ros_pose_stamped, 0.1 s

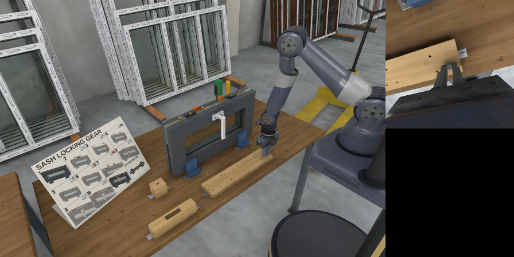R 390 126 776, -1 0 -100, 0 -100 0, 14. Base. Camera -202 961 1629, 68 -46 -57, -60 -80 -6
pose: {position: {x: 0.3905, y: 0.1257, z: 0.7756}, orientation: {x: 1.000, y: 0.000, z: -0.003, w: 0.002}}
gripper: {position: 0.0136}
base: {forward: 0.0000, left: 0.0000, turn_left: 0.000}

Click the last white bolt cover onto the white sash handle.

pose: {position: {x: 0.3913, y: 0.1264, z: 0.7849}, orientation: {x: 1.000, y: 0.000, z: -0.002, w: 0.002}}
gripper: {position: 0.0000}
base: {forward: -0.0001, left: 0.0000, turn_left: 0.000}
